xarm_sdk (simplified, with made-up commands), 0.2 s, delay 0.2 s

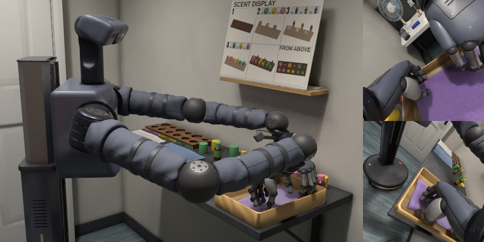R 540 -224 844, 0 0 -100, -52 85 0, 24, tips 15 27 124, 21 66 125, 4 67 125, -13 67 122, -28 69 109. L 667 -145 844, 0 0 -100, -52 85 0, 26, tips 14 -27 125, 21 -67 126, 4 -68 125, -12 -67 122, -28 -69 109. Base. Camera 206 -1251 1342, 9 97 -24, 100 -9 1
right.set_servo_cartesian([539.9, -223.7, 844.0, -179.9, 0.0, -148.6])
right.set_gripper_position(216)
right.move_thumb(14.7, 27.1, 124.2)
right.move_index(21.0, 66.4, 125.2)
right.move_middle(4.1, 66.5, 125.4)
right.move_ring(-12.6, 67.4, 122.1)
right.move_little(-27.6, 69.0, 109.3)
left.set_servo_cartesian([666.6, -145.4, 843.7, 180.0, 0.0, -148.6])
left.set_gripper_position(228)
left.move_thumb(14.4, -26.7, 124.6)
left.move_index(21.2, -67.0, 126.0)
left.move_middle(4.2, -68.0, 125.4)
left.move_ring(-12.3, -67.1, 121.8)
left.move_little(-27.8, -69.1, 109.3)
base.move(0.0, 0.0, 0.0)

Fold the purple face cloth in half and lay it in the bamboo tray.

right.set_servo_cartesian([541.5, -226.2, 858.8, -179.9, 0.0, -148.7])
right.set_gripper_position(255)
right.move_thumb(14.7, 24.2, 124.2)
right.move_index(21.0, 69.0, 125.2)
right.move_middle(4.1, 69.6, 125.4)
right.move_ring(-12.6, 70.0, 121.6)
right.move_little(-27.6, 71.6, 109.3)
left.set_servo_cartesian([668.7, -147.9, 858.2, 179.9, 0.0, -148.7])
left.set_gripper_position(278)
left.move_thumb(14.8, -24.3, 124.6)
left.move_index(21.2, -69.4, 125.7)
left.move_middle(3.3, -74.1, 125.6)
left.move_ring(-12.3, -69.9, 121.9)
left.move_little(-27.8, -71.8, 109.3)
